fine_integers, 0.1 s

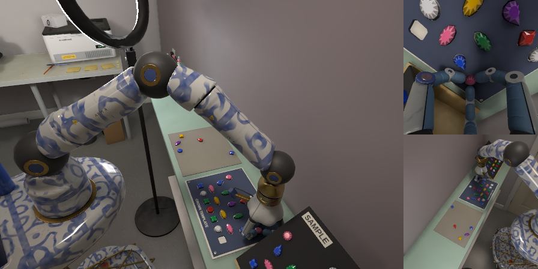R 419 -411 846, -1 0 -100, 99 -16 -1, 21, tips 0 -19 132, 17 7 132, -17 8 132. Base. Camera 43 -568 1467, 55 58 -60, 73 -68 1
41869,-41112,84556,-23934,-20270,37,2128,0,-1924,13214,1656,743,13203,-1666,812,13202,0,0,0

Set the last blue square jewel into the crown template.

41876,-41116,84881,-23935,-20270,36,2186,0,-1878,13223,1730,805,13204,-1735,851,13221,8,0,0
